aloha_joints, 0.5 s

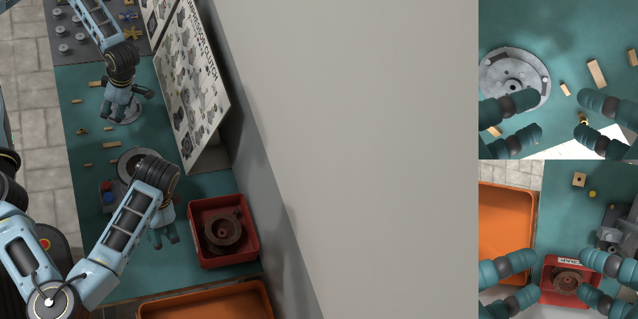R joints 112 82 -98 126 -79 99 129, 369 -315 237, 0 0 -100, -9 100 0, 32, tips 19 -24 109, 19 24 109, -19 24 110, -19 -24 109. L joints 97 40 -112 112 -90 74 -54, 408 131 83, -5 3 -100, -57 -82 0, 28, tips 19 22 109, 19 -22 109, -19 -22 109, -19 22 109. Torso joints 695. Base. Camera 135 -960 1553, 30 48 -82, 93 -35 13
[1.685, 0.691, -1.949, 1.954, -1.569, 1.296, -0.938, 0.25, 0.019, 0.022, 0.109, 0.019, -0.022, 0.109, -0.019, -0.022, 0.109, -0.019, 0.022, 0.109, 1.951, 1.429, -1.710, 2.191, -1.387, 1.731, 2.258, 0.29, 0.019, -0.024, 0.109, 0.019, 0.024, 0.109, -0.019, 0.024, 0.110, -0.019, -0.024, 0.109, 0.695, 0.000, 0.000, 0.000]

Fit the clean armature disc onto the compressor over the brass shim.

[1.582, 0.903, -2.066, 1.934, -1.748, 1.114, -1.109, 0.25, 0.019, 0.022, 0.109, 0.019, -0.021, 0.110, -0.019, -0.022, 0.110, -0.019, 0.022, 0.109, 1.998, 1.428, -1.765, 2.191, -1.387, 1.722, 2.255, 0.29, 0.019, -0.025, 0.109, 0.019, 0.024, 0.109, -0.019, 0.024, 0.110, -0.019, -0.024, 0.108, 0.697, 0.000, 0.000, 0.000]
